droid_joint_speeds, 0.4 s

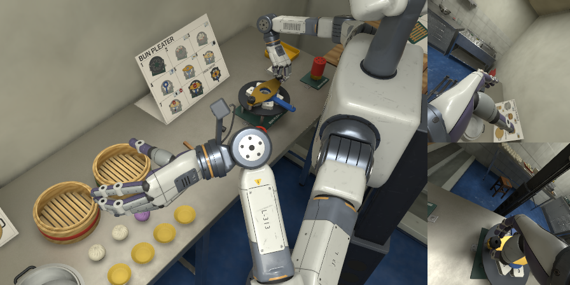R joints 17 65 -26 65 86 -107 -156, 334 -562 132, 1 1 -100, -80 59 0, 34, tips 15 22 124, 24 71 125, 6 71 126, -10 40 66, -21 40 59. L joints -1 74 45 140 36 -96 135, 438 474 666, 97 -3 -22, -3 -100 4, 96, tips 15 12 123, 21 -106 124, 4 -106 125, -13 -107 122, -28 -104 102. Torso joints 887. Base. Camera 158 839 1220, 20 -64 -74, -94 -35 4

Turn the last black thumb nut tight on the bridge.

[0.08, 0.05, -0.20, 0.08, -0.03, 0.05, -0.18, 0.78, 0.000, -0.001, 0.000, 0.000, -0.017, 0.000, 0.000, -0.020, 0.000, 0.000, 0.000, 0.000, 0.000, 0.000, 0.000, 0.00, 0.00, 0.00, 0.00, -0.01, 0.00, 0.00, 0.00, 0.000, 0.000, 0.000, 0.000, 0.000, 0.000, 0.000, 0.000, 0.000, 0.000, 0.000, 0.000, 0.000, 0.000, 0.000, 0.002, 0.000, 0.000, 0.000]
